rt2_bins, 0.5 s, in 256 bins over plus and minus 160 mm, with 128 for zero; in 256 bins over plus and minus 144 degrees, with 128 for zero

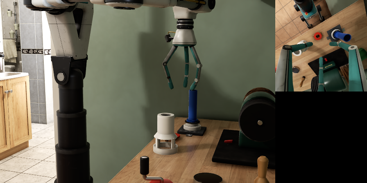R 464 18 201, -1 0 -100, 83 55 -1, 70, tips 0 -42 199, 36 21 199, -36 21 199. Camera 770 -1193 384, -37 92 -16, 93 37 0

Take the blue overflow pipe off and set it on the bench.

0 135 192 83 128 128 128 152 128 128 128 128 128 128 128 128 128
